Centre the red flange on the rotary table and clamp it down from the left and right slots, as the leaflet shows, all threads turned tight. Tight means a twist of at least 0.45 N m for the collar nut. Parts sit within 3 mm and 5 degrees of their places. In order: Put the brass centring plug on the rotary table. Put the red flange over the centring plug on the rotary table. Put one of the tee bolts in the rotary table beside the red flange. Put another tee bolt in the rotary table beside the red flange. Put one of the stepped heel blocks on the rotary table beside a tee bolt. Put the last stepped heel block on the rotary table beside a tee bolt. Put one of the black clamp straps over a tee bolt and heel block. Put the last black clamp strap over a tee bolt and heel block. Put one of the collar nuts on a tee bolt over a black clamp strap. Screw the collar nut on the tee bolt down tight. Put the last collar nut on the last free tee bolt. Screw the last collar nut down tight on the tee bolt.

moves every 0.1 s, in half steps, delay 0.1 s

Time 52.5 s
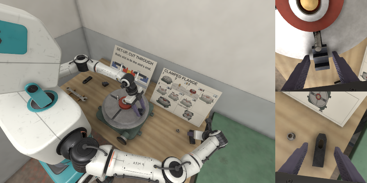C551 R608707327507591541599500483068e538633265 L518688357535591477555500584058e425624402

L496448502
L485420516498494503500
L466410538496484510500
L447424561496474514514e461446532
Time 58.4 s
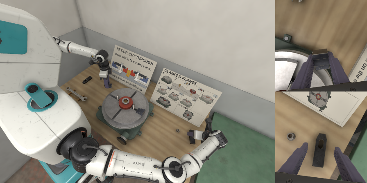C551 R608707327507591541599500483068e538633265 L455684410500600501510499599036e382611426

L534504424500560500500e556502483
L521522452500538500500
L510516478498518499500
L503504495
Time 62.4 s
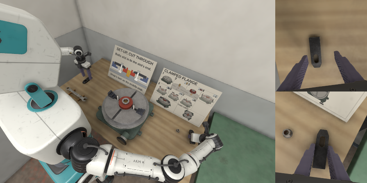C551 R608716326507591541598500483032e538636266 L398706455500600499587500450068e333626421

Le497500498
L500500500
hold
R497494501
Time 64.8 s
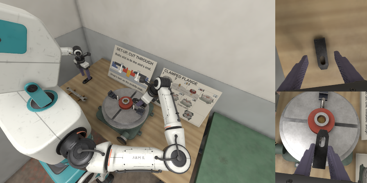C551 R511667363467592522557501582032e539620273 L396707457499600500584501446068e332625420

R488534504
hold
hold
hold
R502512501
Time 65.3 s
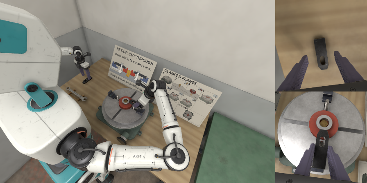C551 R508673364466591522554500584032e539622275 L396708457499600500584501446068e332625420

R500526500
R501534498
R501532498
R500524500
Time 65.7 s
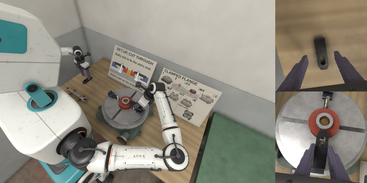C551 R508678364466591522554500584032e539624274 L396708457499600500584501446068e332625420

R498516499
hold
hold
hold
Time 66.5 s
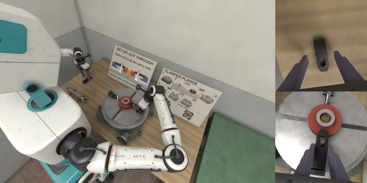C551 R508682364465591522554501584035e539626274 L396712457499600500584501446068e333627421

L500524500501500498460
R503496499 L498510499500500500460
R507466497 L500502500500500500460
R519440493498502499500e501472498 L500500500500500500460e500502500
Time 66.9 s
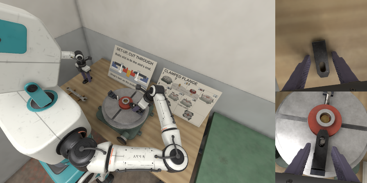C551 R508682364465591522554500584054e539626274 L396717457500600500584500446044e334628421

R557450482494504494500 L500500500500500500490
R593482469490506489500 L500500500500500500490
R608518465489506488500 L500500500500500500490
R608544465488506485500
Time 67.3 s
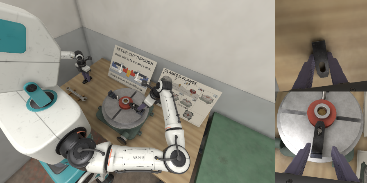C551 R520673360470593519557501582054e539621272 L396717457500600500584500446032e334628421

R606558464488508485500
R606562464488508485500e502508494
R605564465490506486500e503506499
R606562468491506485500e500510507
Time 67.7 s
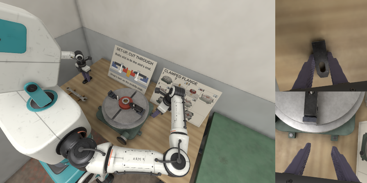C551 R543684352480597512561503579054e539623271 L396717457500600500584500446032e334628421

R607560466491508485500e501510510
R605560465491508485500
R605560465491508485500
R600560466491508485500
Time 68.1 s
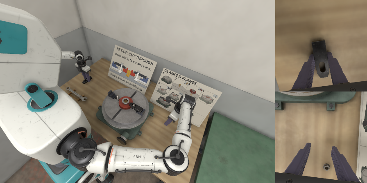C551 R566697344490599506565502576054e539626273 L396717457500600500584500446032e333629421

R584550473493506486500
R564536482495504490500
R537520490497502493500
hold
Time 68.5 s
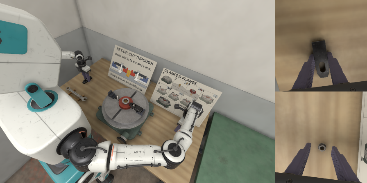C551 R585708338498600501569501573054e539630279 L396717457500600500584500446032e333629421

hold
hold
L507464493500496500500
L519430481500488500500e497474501
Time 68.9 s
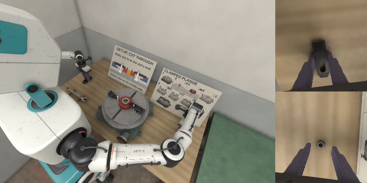C551 R586709338500600500569500573054e539630280 L396717457500600500584500446032e333629421

L544416461500474500500
L564422441500462500500
L579434429500456500500
L583444422500452500500
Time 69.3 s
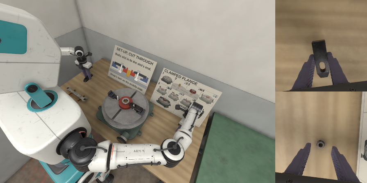C551 R586708338500600500569500573054e539630280 L404702449500600501592500462032e335624422

L584450421500450500500
L586452422498448499500e568480520
L586452422498448499500e575474517
L584450421501450498500e582472512
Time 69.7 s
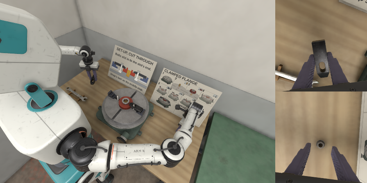C551 R586708338500600500569500573054e539630280 L423691432499600500600501498032e348621426

L584450421501450498500e586472507
L584450421498448499500e592470502
L584452421498448499500e596470495
L586452422499448497500e597466486
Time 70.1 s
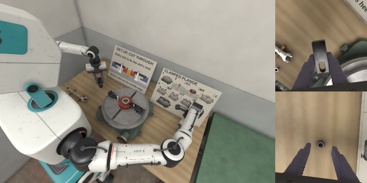C551 R586708338500600500569500573054e539630280 L441680415499600501594501535032e368614428

L584450421501450498500
L583452422500450500500
L582466424499450497500
L576486430499454497500
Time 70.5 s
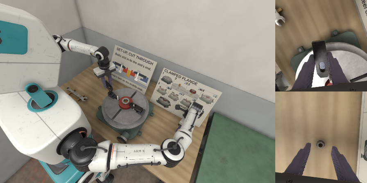C551 R586709338500600500569500573054e539630280 L459670398499600501574500567032e390607423

L552518452501470498500
L525542476500484500500
L507534493
hold
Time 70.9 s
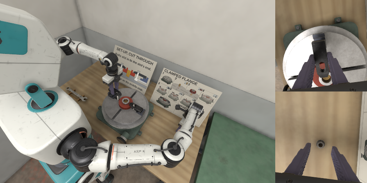C551 R586709338500600500569500573054e539630280 L471673387499600501556500583032e403607418

hold
hold
L501512503499500497500
L502526504
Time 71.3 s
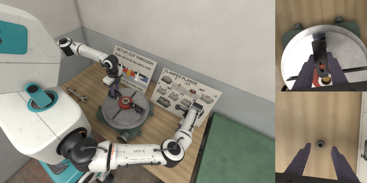C551 R586709338500600500569500573054e539630280 L471675387499600500555500583032e403608418

L501532503
L500530500
L500526500
L500516500
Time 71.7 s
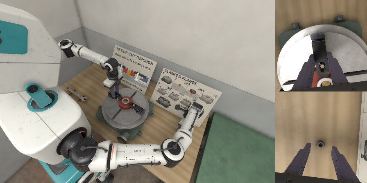C551 R586709338500600500569500573054e539630280 L471681387500600500555500583032e403611419

L500506500
hold
L500498500
hold
R500502500 L500500500500500500522
R498516499
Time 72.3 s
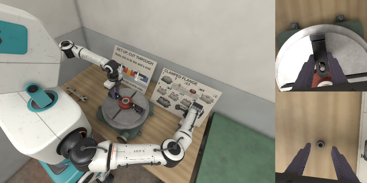C551 R586709338500600500569500573054e539630280 L471684387501600500555500583032e403612419

R497530501
R497534501
R497530501500500500460
R500520500500500500460
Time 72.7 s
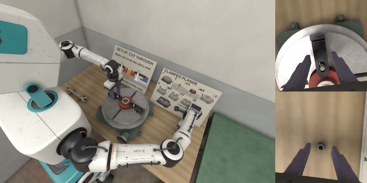C551 R586714338500600500569500573054e539632280 L472684387500600500555500583054e403612419

R500508500500500500460 L498496499
R500500500500500500460 L498468499
R500500500500500500478 L496438500500498500500
L469432497498488503500e477458502
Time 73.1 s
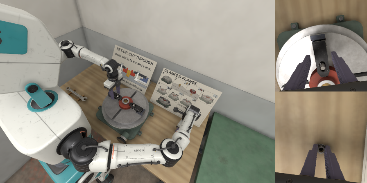C551 R586716338500600500569500573018e539634281 L471681387501600500555500583054e403611419

L437446495496476510500
L412488493496468514500
L398530492495462516500
L392550490495460518500
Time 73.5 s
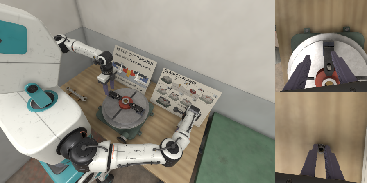C551 R586716338500600500569500573018e539634281 L460671386496600498541504591054e395605421

L394552491495460518500
L394552491497462519500
L394552491500462519500
L394550491501462520500
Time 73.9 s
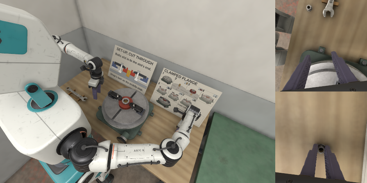C551 R586716338500600500569500573018e539634281 L436682384484598492512510599054e381609426

L394550491501462520500e434518510
L394550491501462520500e432518506
L394548491503462521500
L396548493505464522500
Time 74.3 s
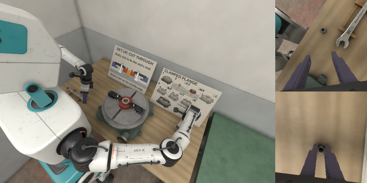C551 R586716338500600500569500573018e539634281 L413693383474596487482508598054e367614428

L403548492506468520500
L429550495505476515500
L463546498502488508500
R500500500 L486528500502496504500
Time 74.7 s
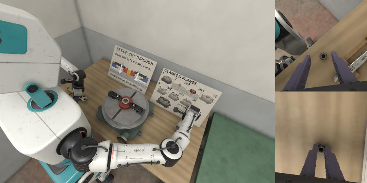C551 R586716338500600500569500573018e539634281 L393704381465592483458501591054e354620428

L497510501
hold
hold
hold
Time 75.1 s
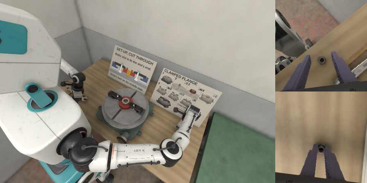C551 R586716338500600500569500573018e539634281 L391708381463591483456499590054e354622428

hold
R494462501500496500500
R485426505500490500500e505462482
R464404512500470500500
R439404521500450500500
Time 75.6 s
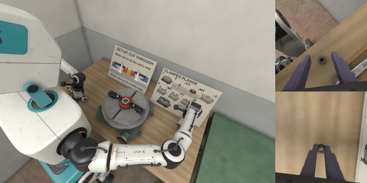C551 R583706338500600500564500577018e539630279 L391708381463591483456499590054e354622428

R418416528500434500500
R403430533499422502500
R395442535499414502500
R391450540499412502500e500480512
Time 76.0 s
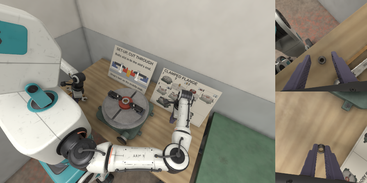C551 R565689345501600500517500598018e539623274 L391707381463591483456499590054e354622428

R389454540499410502500e500480519
R387454539499410502500e499478528
R388454538499410502500
R391452537499412502500
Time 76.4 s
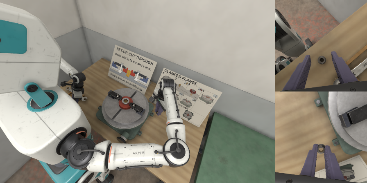C551 R541678353501600500452500588018e539619277 L391708381463591483456499590054e354622428

R391452540499412502500
R390458539499412502500
R393470538499414502500e488480559
R402486535501420503500e486488560
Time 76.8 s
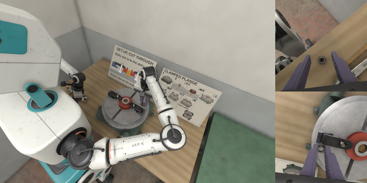C551 R517669362501600500408501539018e538615289 L391707381463591483456499590054e354622428

R433520523501444503500e490504541
R466544512502472501500
R488536504502490501500
hold
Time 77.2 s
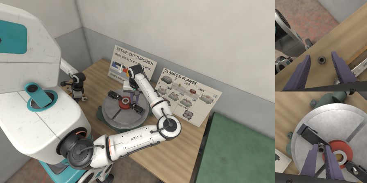C551 R505673366500600500400500504018e536615298 L391707381463591483456499590054e354622428

hold
hold
R503510499500500500500
R503518499500498500500
R503516499
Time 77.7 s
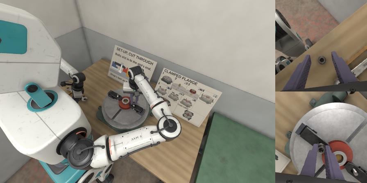C551 R505675366500600500400500504018e536616298 L391707381463591483456499590054e354622428

R500510500
R500506500
hold
hold
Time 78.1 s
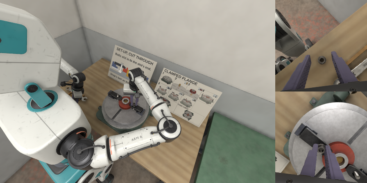C551 R505677366500600500400500503018e536617298 L391707381463591483456499590054e354622428

R500502500500548500500
R500502500500596500500
R500502500500614500500e499494502
R500502500500616500500
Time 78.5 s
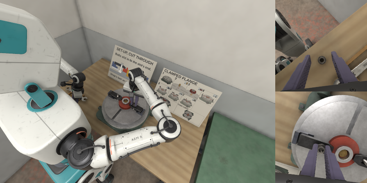C551 R505677366500600500411500546018e536617298 L391707381463591483456499590054e354622428

R500502500500618500500e499490497
R500502500500618500500
R500502500500616500500
R502502501500616500500
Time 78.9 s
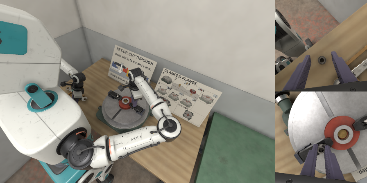C551 R505677366500600500479500598018e536616298 L391708381463591483456499590054e354622428

R502502501500616500500e498490503
R502502501500616500500
R502502501500616500500
R502502501500618500500e499490497
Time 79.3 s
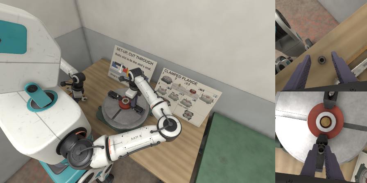C551 R505677366500600500561500579018e536614298 L391707381463591483456499590054e354622428

R500502500500618500500
R500502500500616500500
R502502501500616500500e499490497
R502502501499616502500
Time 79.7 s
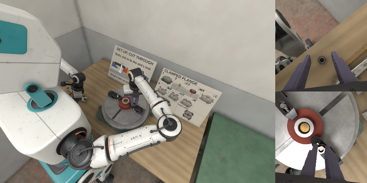C551 R505677366500600500600500504018e536613297 L391707381463591483456499590054e354622428

R500502500499616502500
R500502500500618500500
R500502500500618500500e498488499
R500502500500616500500
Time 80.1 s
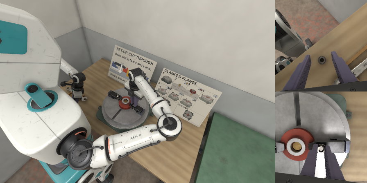C551 R505677366500600500567500426018e535611297 L391707381463591483456499590054e354622428

R500502500500616500500
R500502500502616501500e498492499
R500502500502616501500
R500502500502608501511
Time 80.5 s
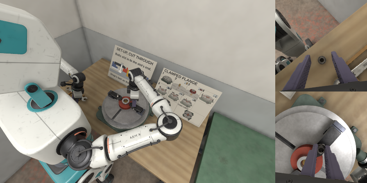C551 R505677366500600500487500401018e535609297 L391707381463591483456499590054e354622428

R500502500500568500500e498492499
R500502500500526500500
hold
hold
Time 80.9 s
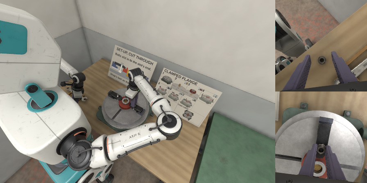C551 R505678366501600500447500415029e535607297 L391708381463591483456499590054e354622428

hold
R499498502502490501500
R499500502500450500500
R500500500500408500500
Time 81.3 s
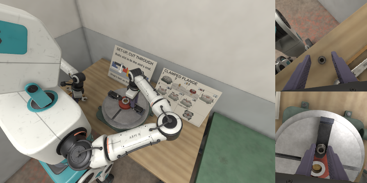C551 R505677366500600501454501411029e535608297 L391707381463591483456499590054e354622428

R500500500500388500500e501508503
R500500500500384500500
R500500500500384500500
R500500500500384500500e501508503
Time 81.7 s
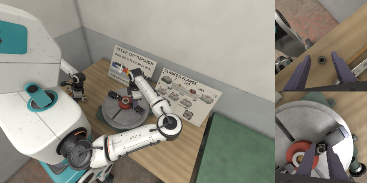C551 R505678366500600500534501406029e535610297 L391707381463591483456499590054e354622428

R500500500500384500500
R500498500501384498500
R500500500501384498500e500506504
R500500500498382499500
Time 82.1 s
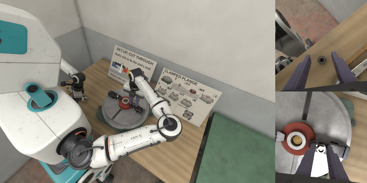C551 R505677366500600501594500465029e536612297 L391707381463591483456499590054e354622428

R500500500500382500500
R500500500500384500500e500504500
R500500500501384498500
R499500502501384498500
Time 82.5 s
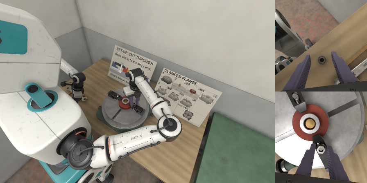C551 R505677366500600500587500550029e536613297 L391708381463591483456499590054e354622428

R500500500500384500500e501508503
R500500500500384500500
R500500500500384500500e501502498
R500500500500384500500
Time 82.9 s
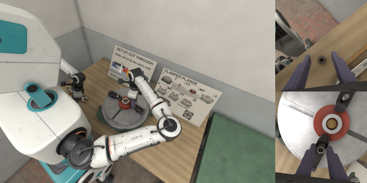C551 R505677366500600500518500598029e536615298 L391707381463591483456499590054e354622428

R500498500501382498500
R500500500501382498500
R500500500500384500500e500500500
R500500500500384500500
